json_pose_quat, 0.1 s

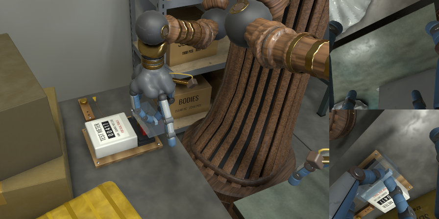R 626 33 150, 1 1 -100, 95 -32 0, 4, tips 0 -12 178, 116 0 177, 0 12 178, -116 0 177. L 645 574 265, 0 0 -100, 0 -100 0, 195, tips 0 110 179, 110 0 179, 0 -110 179, -110 0 179. Camera 1132 573 793, -55 -54 -64, -71 71 1
{"right": {"position": [0.626, 0.033, 0.150], "rotation": [0.003, -0.812, -0.584, -0.007], "gripper": 0.004, "thumb": [0.000, -0.012, 0.178], "index": [0.116, 0.000, 0.177], "middle": [0.000, 0.012, 0.178], "ring": [-0.116, 0.000, 0.177]}, "left": {"position": [0.645, 0.574, 0.265], "rotation": [0.000, 1.000, 0.000, -0.001], "gripper": 0.195, "thumb": [0.000, 0.110, 0.179], "index": [0.110, 0.000, 0.179], "middle": [0.000, -0.110, 0.179], "ring": [-0.110, 0.000, 0.179]}}

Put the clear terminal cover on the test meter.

{"right": {"position": [0.619, -0.008, 0.149], "rotation": [-0.003, -0.819, -0.573, -0.002], "gripper": 0.000, "thumb": [0.000, 0.006, 0.167], "index": [0.115, 0.000, 0.177], "middle": [0.000, -0.015, 0.159]}, "left": {"position": [0.645, 0.575, 0.265]}}
